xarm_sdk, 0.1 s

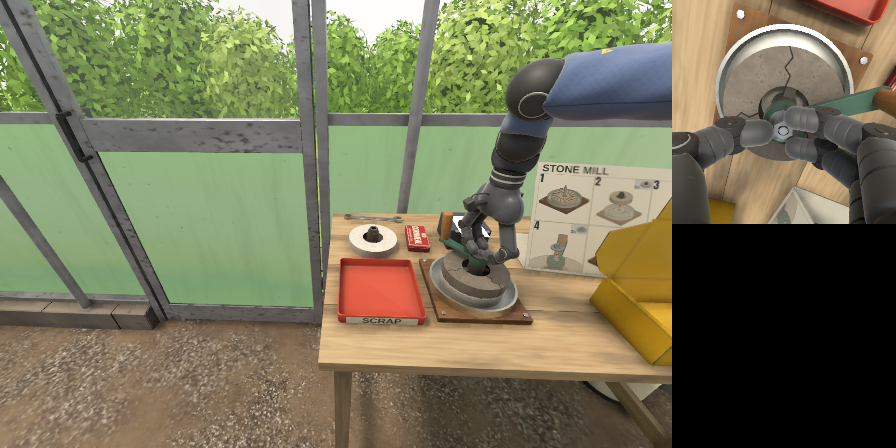R 690 -272 923, -1 0 -100, 94 33 -1, 9, tips 0 -21 159, 15 9 160, -15 12 160. Base. Head 7 32. Camera 144 5 1332, 84 10 -54, 12 -99 0
arm.set_servo_cartesian([690.4, -271.8, 923.1, -179.5, -0.1, 109.3])
arm.set_gripper_position(50)
arm.move_thumb(0.0, -20.9, 158.6)
arm.move_index(15.2, 9.0, 160.3)
arm.move_middle(-15.2, 12.1, 159.6)
base.move(0.0, 0.0, 0.0)
head.move(6.9, 32.4)

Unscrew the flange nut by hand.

arm.set_servo_cartesian([690.3, -272.2, 922.9, -179.5, -0.1, 109.3])
arm.set_gripper_position(38)
arm.move_thumb(0.0, -21.1, 158.6)
arm.move_index(15.2, 6.8, 160.0)
arm.move_middle(-15.2, 8.1, 160.2)
base.move(0.0, -0.1, 0.0)
